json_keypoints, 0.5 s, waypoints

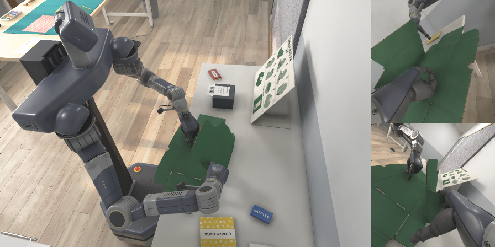R 522 -151 74, 3 28 -96, 6 96 28, 72, tips 36 -13 122, 32 108 122, 5 39 62, -10 37 59, -22 37 55. L 367 85 -4, 12 -17 -98, -62 76 -21, 0, tips 33 -78 95, 29 -111 121, 6 -40 64, -10 -37 59, -22 -37 55. Base. Camera 592 -654 973, -20 64 -74, 97 21 -8
{"right": {"points": [518.6, -184.4, 188.9, 519.5, -195.2, 60.9, 525.3, -107.1, 86.5], "thumb": [36.2, -13.3, 121.8], "index": [32.0, 108.0, 121.9], "middle": [5.5, 39.3, 61.7], "ring": [-9.8, 37.4, 59.1], "little": [-22.0, 37.1, 54.7]}, "left": {"points": [352.5, 105.3, 112.8, 361.3, 92.6, -6.6, 373.6, 77.4, -2.4], "thumb": [32.7, -77.9, 94.6], "index": [29.2, -110.9, 121.1], "middle": [5.7, -39.8, 63.9], "ring": [-10.1, -37.3, 58.7], "little": [-21.9, -37.3, 54.6]}, "base": [0.0, 0.0, 0.000]}

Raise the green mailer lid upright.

{"right": {"points": [515.6, -197.9, 218.7, 514.3, -209.4, 91.1, 529.7, -124.3, 114.8], "thumb": [36.5, -12.8, 121.7], "index": [31.0, 103.1, 124.1], "middle": [5.5, 40.2, 63.3], "ring": [-9.8, 37.3, 59.2], "little": [-21.4, 37.3, 55.4]}, "left": {"points": [357.6, 99.4, 99.2, 362.0, 93.4, -20.9, 374.3, 77.9, -18.1], "thumb": [32.9, -77.2, 95.1], "index": [29.4, -99.1, 125.0], "ring": [-10.2, -37.0, 59.0], "little": [-21.7, -37.7, 54.5]}}
